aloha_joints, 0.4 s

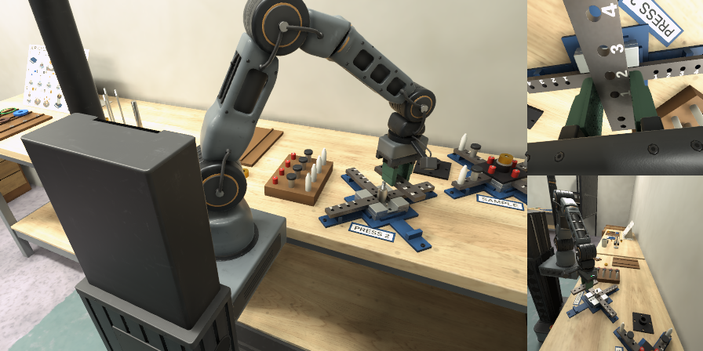R joints 51 19 109 1 53 81, 327 -325 999, 0 2 -100, -74 67 1, 30. Torso joints 515. Base. Camera -430 -374 1465, 74 40 -54, 45 -89 -5
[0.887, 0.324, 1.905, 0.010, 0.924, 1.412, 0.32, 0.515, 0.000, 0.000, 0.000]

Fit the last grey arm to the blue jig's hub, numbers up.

[0.937, 0.479, 1.888, 0.011, 0.778, 1.405, 0.22, 0.515, 0.000, 0.000, 0.000]
